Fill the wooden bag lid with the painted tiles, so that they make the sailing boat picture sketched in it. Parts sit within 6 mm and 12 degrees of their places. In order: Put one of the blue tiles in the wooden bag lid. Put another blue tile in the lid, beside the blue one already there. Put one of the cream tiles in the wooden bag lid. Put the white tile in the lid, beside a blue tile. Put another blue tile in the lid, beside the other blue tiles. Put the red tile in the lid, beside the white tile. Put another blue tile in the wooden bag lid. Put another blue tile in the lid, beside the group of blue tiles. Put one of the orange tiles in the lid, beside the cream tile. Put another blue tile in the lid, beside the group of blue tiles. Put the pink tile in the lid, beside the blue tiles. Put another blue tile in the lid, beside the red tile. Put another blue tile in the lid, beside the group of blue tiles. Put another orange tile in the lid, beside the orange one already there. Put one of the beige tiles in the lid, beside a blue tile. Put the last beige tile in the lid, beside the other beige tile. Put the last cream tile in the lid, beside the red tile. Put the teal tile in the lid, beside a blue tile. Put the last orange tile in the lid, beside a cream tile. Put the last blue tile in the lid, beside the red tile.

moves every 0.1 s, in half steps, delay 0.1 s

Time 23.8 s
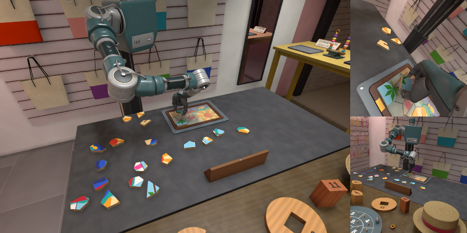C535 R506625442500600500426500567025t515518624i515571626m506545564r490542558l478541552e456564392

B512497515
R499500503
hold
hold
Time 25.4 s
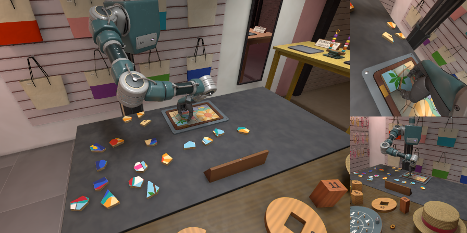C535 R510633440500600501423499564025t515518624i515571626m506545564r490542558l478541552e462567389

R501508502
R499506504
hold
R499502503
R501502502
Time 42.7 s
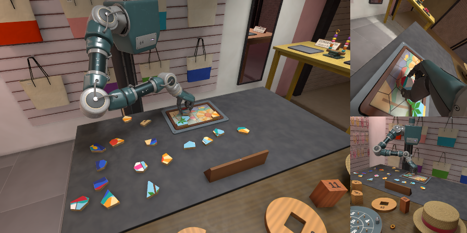C535 R512630451499600500593501536021t516521624i515570625m506544565r490542558l478541553e426580389

R499512503
R499514503
R499514503
R499510503
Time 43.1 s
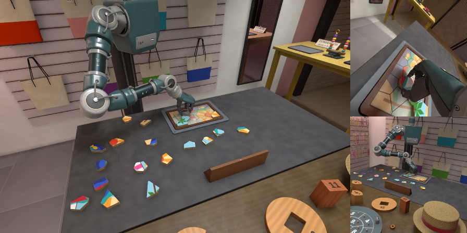C535 R512633451499600500593501536021t516521624i515570625m506544565r490542558l478541553e426581389

R501506502
R501502502
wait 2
Rt500504500i501497500
Rt500499500i500499500
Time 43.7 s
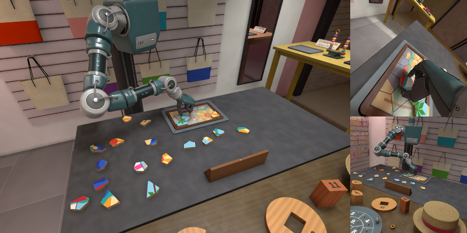C535 R512634451499600500593501536021t516521624i515570625m506544565r490542558l478541553e425581390

Ri500501500
Rt500499500i500502500
Rt500498500i500503500
Rt500497500i500503500
R501494502t500492500i500511500m500499504r500500502l500500502
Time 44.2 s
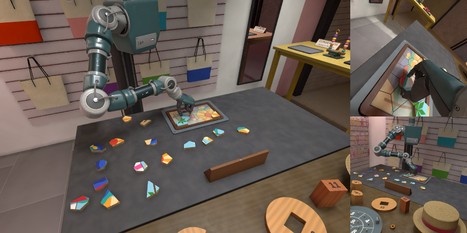C535 R512634451499600500593501536026t515517625i515572625m506544565r490542558l478541553e425581390

R501484502t500488500i500518500m500500506r501498503
R501470502t500491500i500514500m500500506r500499506l501498504
R499460498i500506500m500500505l500499503
R500462481500504500500m500500504r500500504l500499502
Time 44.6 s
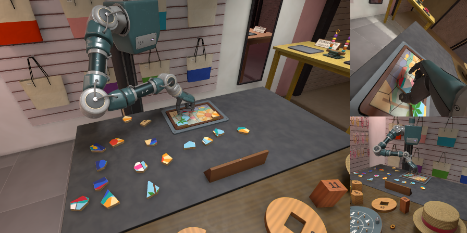C535 R512629451499600500593501536044t515507625i515588625m506544571r490540563l478540556e426579388

R502472457500508500500l500500502
R502482421500514500500i500499500r500500502
R503486391500518500500e455444463
R501492375499520498500l500500501e452438464
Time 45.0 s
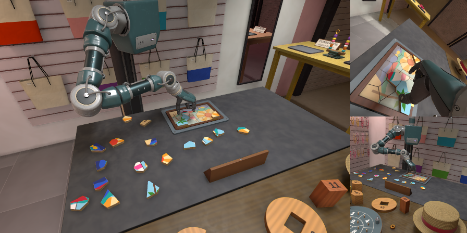C535 R512624436499600500596501528044t515506625i515587625m506544574r490540566l478540558e420572383

R504500370499522498500
R503510368500522500500
R504518370500522500500l501499501
R504524382499520498500
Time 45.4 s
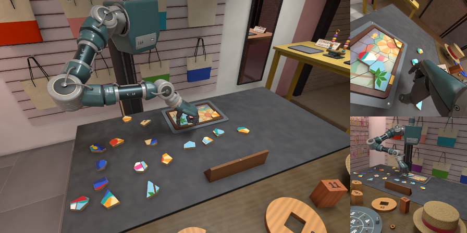C535 R513626411500600500599500515044t515506625i515587625m506544574r490540566l478540559e414564379

R502526402497516499500
R501520436498512501500
R500512468
R501504491
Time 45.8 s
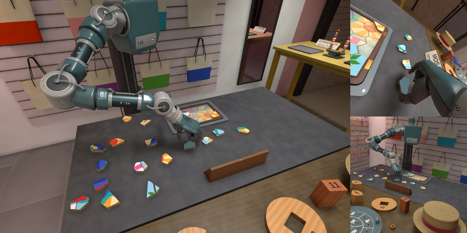C535 R514631393500600500600500504044t515506625i515587625m506544574r490540566l479539560e411561377

R500502500
hold
hold
hold
R499504504499500498500t500501500i500497500
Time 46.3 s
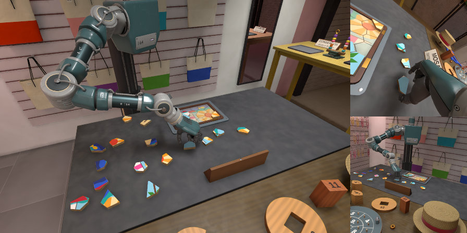C535 R514631392500600500600500504044t515506625i515587625m506544574r490540566l479539560e411561377

R499510504t500503500i500495500
R499518504i500495500
R501522504t500503500i500495500
R501520502t500503500i500495500
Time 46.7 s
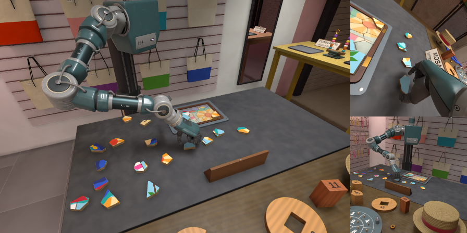C535 R514635393500600500600500504038t515509625i515582625m506544574r490540566l479539560e411562378

R499512503t500503500i500495500
R499504503t500503500i500495500
Rt500504500i500495500
Rt500504500i500495500
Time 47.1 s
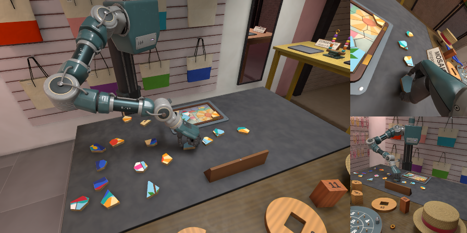C535 R514636392500600500600500504032t515512625i515576625m506544574r490540566l479539560e411563379

Rt500504500i500495500
R499492504t500503500i500497500
R499482504t501507499i501493499m500500497r500500497l500500498
R499466504l501500497
R501456508500498500500t500509499i501491498m500500497r500500497
